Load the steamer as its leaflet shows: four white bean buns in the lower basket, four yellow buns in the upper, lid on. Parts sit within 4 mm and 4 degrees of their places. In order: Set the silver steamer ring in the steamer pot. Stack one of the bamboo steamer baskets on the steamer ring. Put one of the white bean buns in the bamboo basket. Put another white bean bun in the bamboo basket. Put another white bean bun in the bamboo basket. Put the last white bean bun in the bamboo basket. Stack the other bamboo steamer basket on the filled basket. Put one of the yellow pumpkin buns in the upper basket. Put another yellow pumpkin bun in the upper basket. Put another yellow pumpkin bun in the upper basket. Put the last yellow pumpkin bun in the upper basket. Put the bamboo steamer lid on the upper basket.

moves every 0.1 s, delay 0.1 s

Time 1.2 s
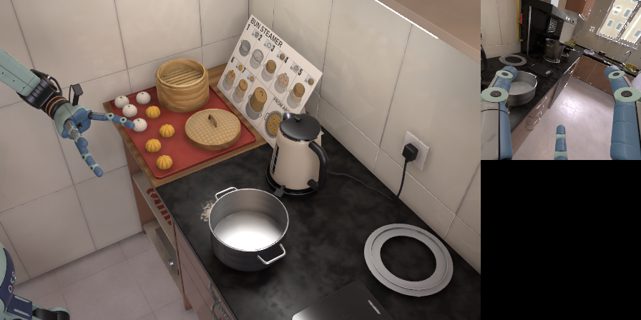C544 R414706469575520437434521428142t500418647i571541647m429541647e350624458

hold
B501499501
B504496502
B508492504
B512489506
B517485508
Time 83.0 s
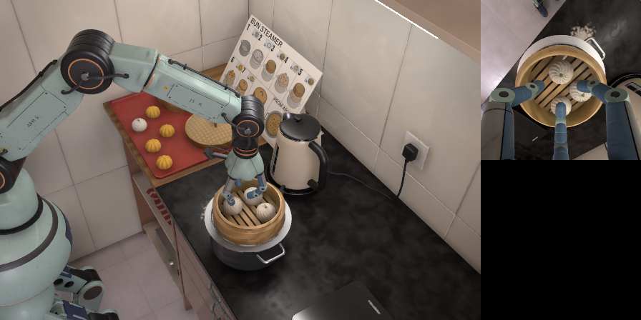C544 R497743466496600501570502571046t500463646i532518646m483510643e420644466

hold
hold
R500509500
R500518500
R501522501
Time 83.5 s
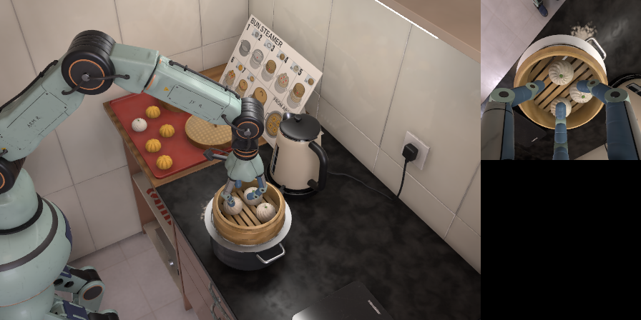C544 R497746466496600501570502571046t500463646i532518646m483510643e420645466

R501520501
R500516500
R499513500
R499507500
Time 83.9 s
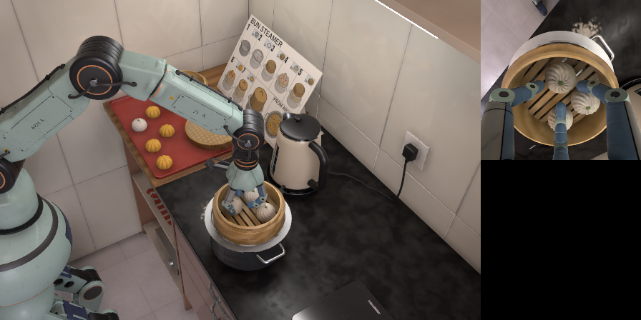C544 R497754466496600501570502571046t500463646i532518646m483510643e423648467

R500502500
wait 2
Rt500506500i495498500m497502503
Rt500512500i490495500
Rt500512500i490494500m497502503
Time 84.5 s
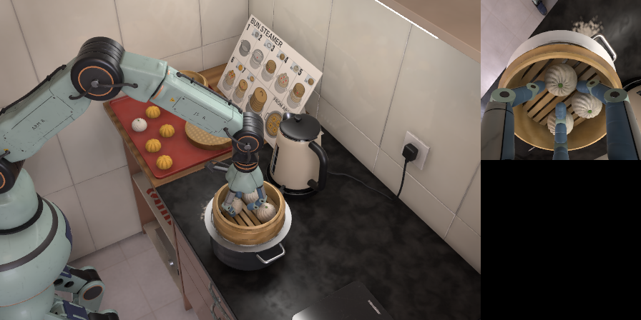C544 R497755466496600501570502571044t500465647i530518646m482510644e424648467

Rt500500499i499499500
Rt500502498i496495498m504498499
Rt500505497i492492496m508495496
Rt500508498i491492496m509495496
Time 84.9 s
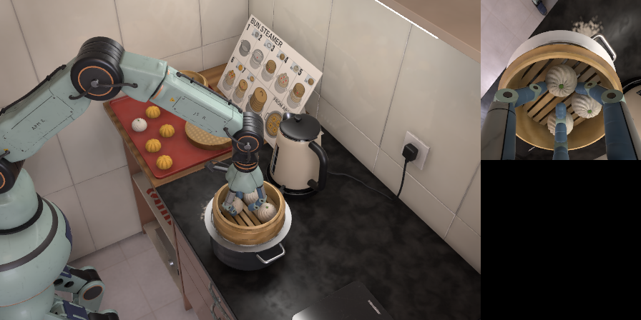C544 R497755466496600501570502571041t500468646i527517647m482511646e424648467

R500498500t500510497i491492496m508495496
R500497500i492491497
R499498499m503498499
Ri493490497
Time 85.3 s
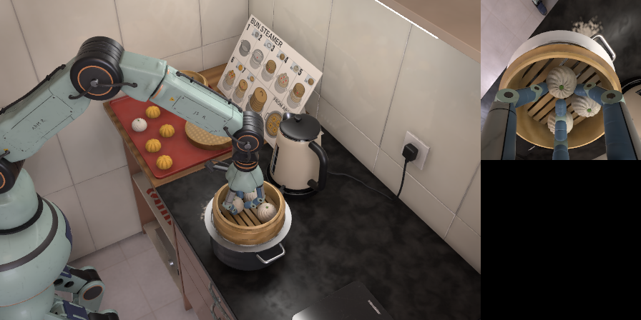C544 R497754466496600501570502571031t500470646i524517646m491505641e424648467

R500501499
R500502500
R500502500
hold
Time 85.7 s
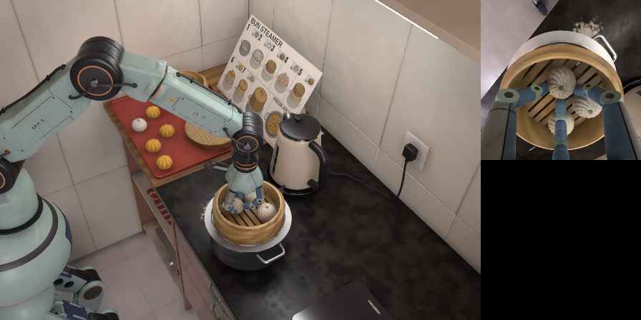C544 R497755466496600501570502571029t500471646i524516646m491505641e424648466

Ri495490497
hold
hold
R500498500
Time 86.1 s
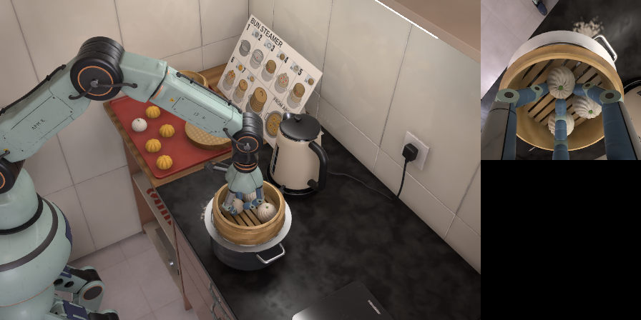C544 R497755466496600501570502571029t500471646i524515646m491505641e424648466

R499496500
R498497500
R497500500t500508498i493491497m501500500
R498502500
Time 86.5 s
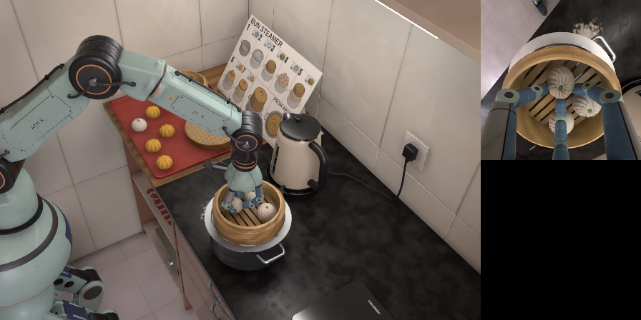C544 R496754466496600501570502571029t500471646i524514646m492505641e423647466

R500503500
R500502500
hold
hold
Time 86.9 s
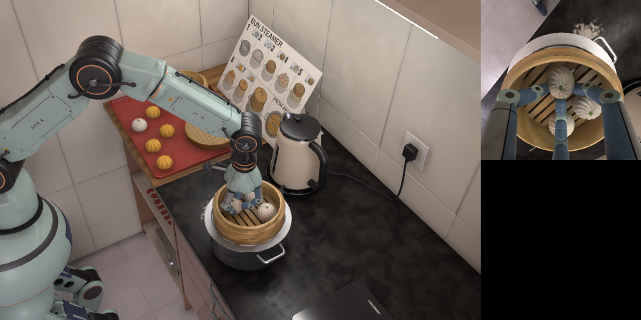C544 R496755466496600501570502571028t500472646i524514646m492505642e423648466

Rt500494500i503502499
Rt500495500i502501499
Rt500495500i502501499
Rt500496500i504502500
Rt500498500i505503501
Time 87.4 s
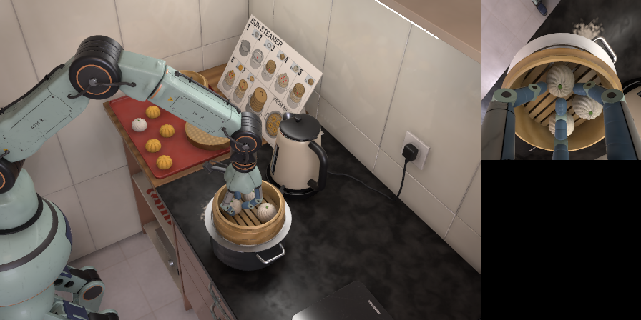C544 R496755466496600501570502571032t500467646i526515645m492505641e423648466

Rt500500501i505503501
Rt500500501i504502501
hold
hold
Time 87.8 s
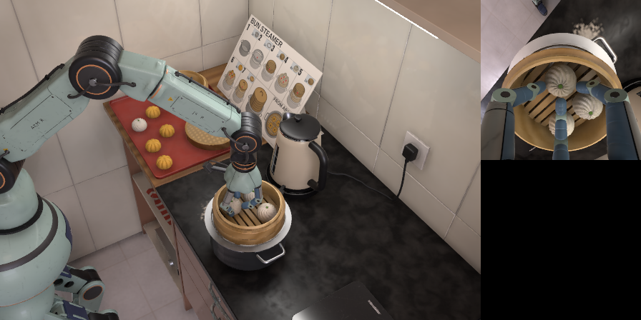C544 R496755466496600501570502571038t500465647i531518646m492505641e423648466

R499485501500501499500t500500499
R497470504500501498500
R489466514499501499500
R481471526499501500500t500498500
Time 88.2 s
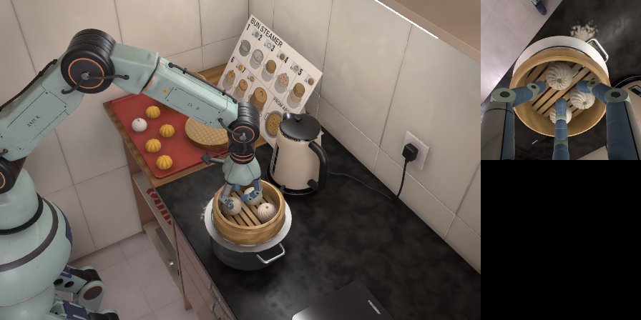C544 R495746467498600501571501571038t500465646i532519646m492505641e420644467

R475484536499502501500t500498501
R471497541499502502500
R470505542500502503500
R470509542500502502500
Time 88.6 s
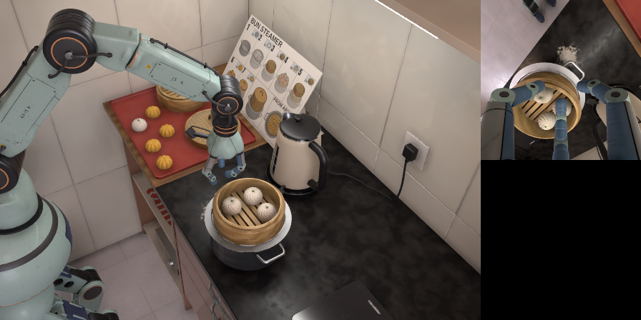C544 R483741483496600499573503569039t500463647i532519646m492505641e411636473

R469511543499502501500
R469510543499503501500
R469510543500503501500
R469511543500503500500
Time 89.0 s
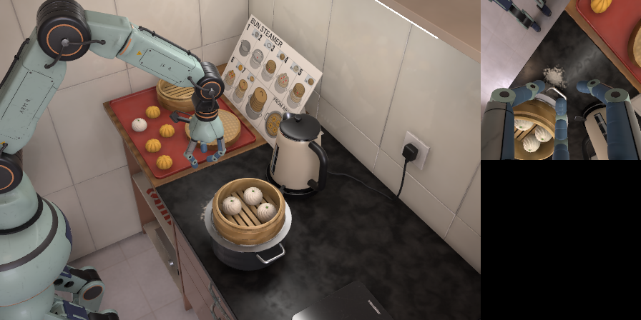C544 R470745503495600498575505565039t500463647i532519646m492505641e405634480

R469511542500503499500
R469510542500502500500
R469510542500502500500
R470511542500503500500
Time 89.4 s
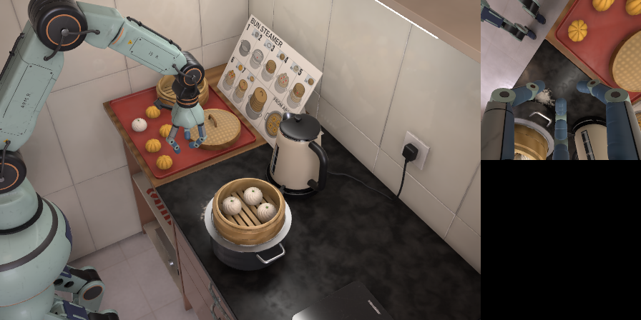C544 R456750522495600497578505563039t500463647i532519646m492505641e401633488

R470510542500503500500
R470510542500502500500
R469511542500502499500
R469511542500503499500
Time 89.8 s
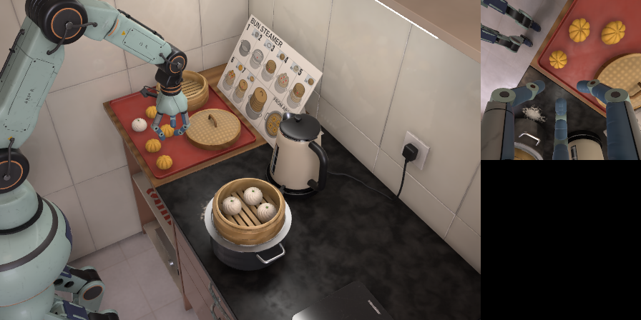C544 R443755540496600496580505559039t500463647i532519646m492505641e397635497

R470510542500503500500
R470510542500503500500
R470510542500503499500
R470511542
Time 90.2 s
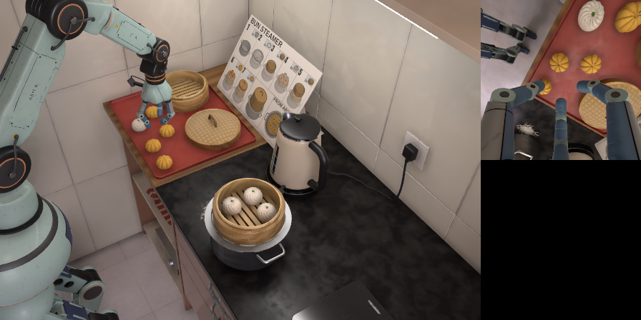C544 R430759559497600495583505555039t500463647i532519646m492505641e394639507

R469511542501502499500
R469511542501503499500
R471511540501502499500
R473513537502501499500
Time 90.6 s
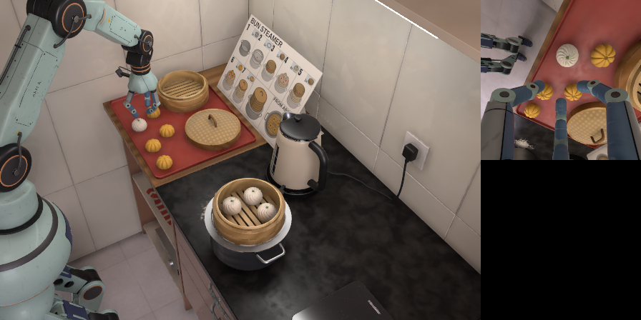C544 R416764578499600495585504552039t500463647i532519646m492505641e389645519

R479516530501501499500
R484518522500502499500
R492511511
R498503503501500500500
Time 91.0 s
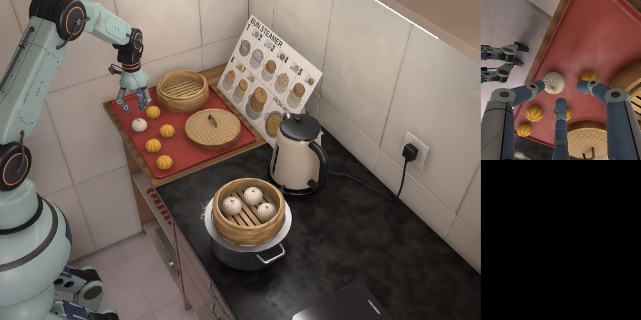C544 R408771590500600495586503550039t500463647i532519646m492505641e385653528

hold
hold
hold
R500510501t500499500i502501501m483510505
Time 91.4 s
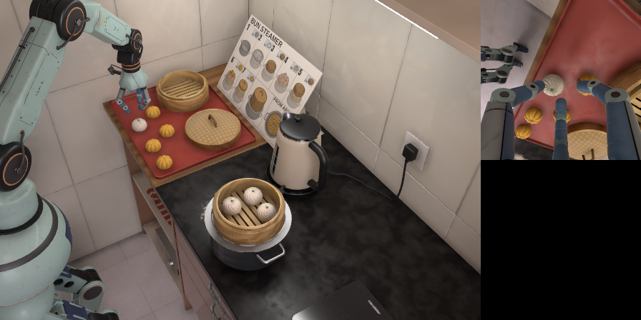C544 R408771590500600496586502551039t500463647i532519646m492505641e385653529

R500519501t500497500i503502501m473516505
R500523501m475514504
R500521501i502501500
R500518500t500499500
